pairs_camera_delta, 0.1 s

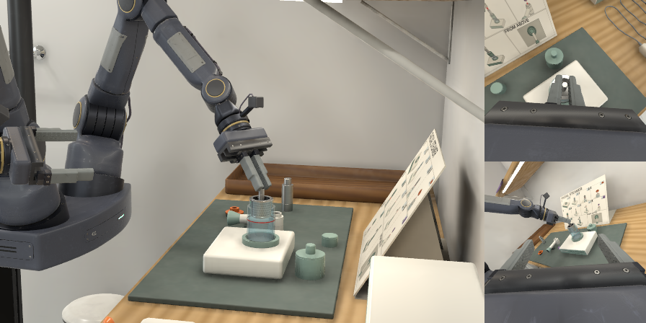R -290 -13 1324, 88 -2 47, 39 58 -72, 110. L 40 45 1536, 40 84 -36, -79 12 -61, 10. Base. Camera 1343, 1 -98 -21

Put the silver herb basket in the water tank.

R: position x=+0 y=+0 z=+0 | L: position x=+0 y=+1 z=+0 grip=+34 | base forward=+0 left=+0 turn_left=+0.0
